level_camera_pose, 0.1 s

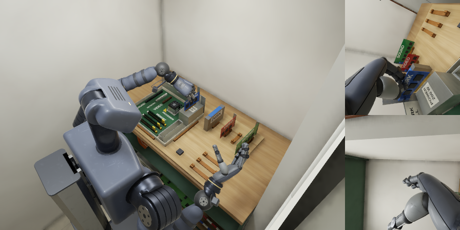R 204 747 548, -2 -68 73, 100 5 8, 96, tips 15 -12 123, 21 106 124, 4 106 125, -13 107 122, -28 104 102. L 83 889 969, 44 86 26, -64 11 76, 0, tips 15 -43 123, 23 -53 125, 6 -52 125, -10 -42 56, -22 -42 51. Base. Camera 1088, -1 72 69, 100 2 0
R551687387498432573600505508096t500500500i500500500m500500500r500500500l500500500 L521722492544586526436511576000t500500500i500500500m500500500r500500500l500500500 B500500500

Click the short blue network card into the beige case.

L511722502t509451461i494526485m497528479r500501500
